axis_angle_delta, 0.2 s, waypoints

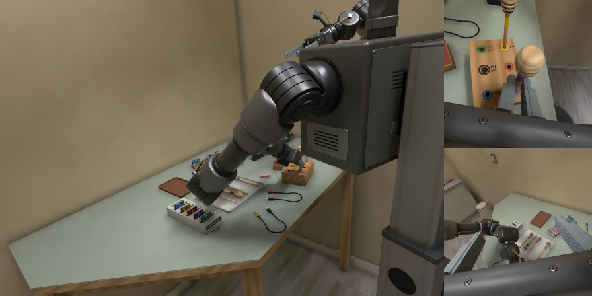R 394 -46 505, 33 88 -35, 93 -36 -4, 110. L 371 -41 93, 11 -76 -64, -99 -15 0, 10. Base. Camera -371 644 543, 85 -40 -34, -46 -88 -11

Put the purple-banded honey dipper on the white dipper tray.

right position: 0.0 0.0 0.0
left position: 0.0 0.0 3.9; rotation: -0.46 -0.82 0.35 0.5; gripper: 0.0
base: 0.0 0.0 0.0
